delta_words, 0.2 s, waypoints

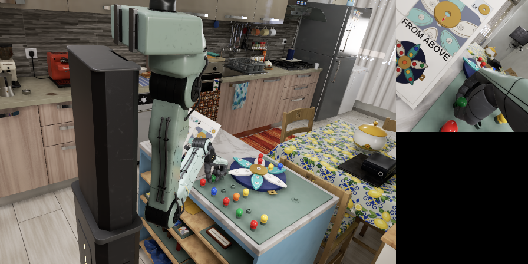R 156 774 1139, 3 100 4, 71 -5 70, 15, tips 19 36 149, 31 71 150, 8 70 151, -13 49 79. Base. Camera 812, 5 43 90, 99 -11 0

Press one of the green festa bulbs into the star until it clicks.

R right 0 close 15t500504499i499498499m500497498r500500500
